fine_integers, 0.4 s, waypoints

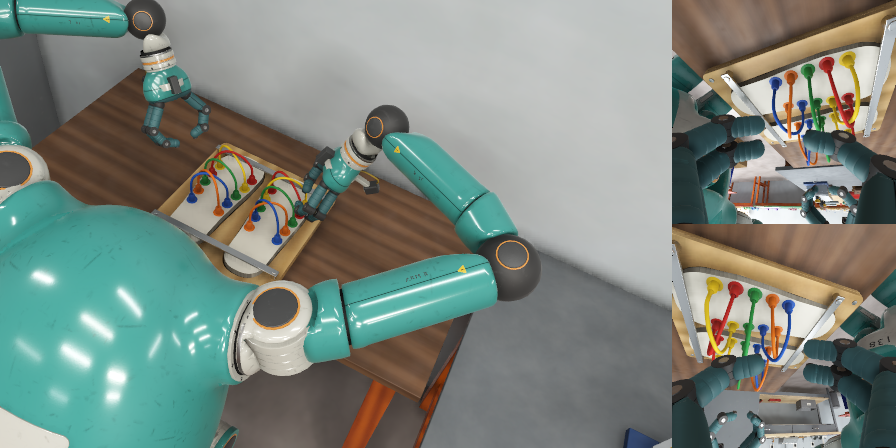R 407 -114 928, -20 45 -87, -93 -37 2, 32, tips 0 -25 129, 12 24 131, -12 24 131. L 413 149 929, -20 -46 -87, 92 -39 -1, 32, tips 0 25 130, 12 -24 131, -12 -24 130. Base. Camera -285 -379 1752, 62 17 -76, 43 -89 15
40741,-11377,92775,-23136,15751,6241,3178,0,-2508,12950,1152,2395,13084,-1151,2366,13065,41293,14921,92869,23257,15420,-6256,3153,0,2492,12986,1151,-2369,13073,-1152,-2373,13026,0,0,0

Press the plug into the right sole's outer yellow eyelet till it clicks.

done
